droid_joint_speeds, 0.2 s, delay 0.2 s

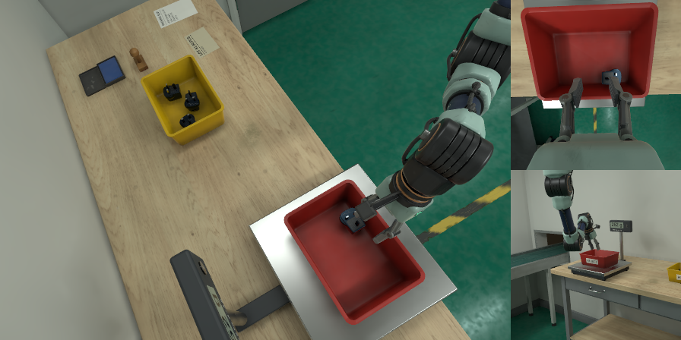R joints -30 20 98 -11 -99 25, 466 218 1045, 36 0 -93, 2 -100 1, 46. Torso joints 432. Base. Camera 677 310 1707, -10 -43 -90, -87 47 -13

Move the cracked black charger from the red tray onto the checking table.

[0.12, -0.04, 0.08, 0.07, -0.07, -0.08, 0.52, 0.000, 0.000, 0.000, 0.00]
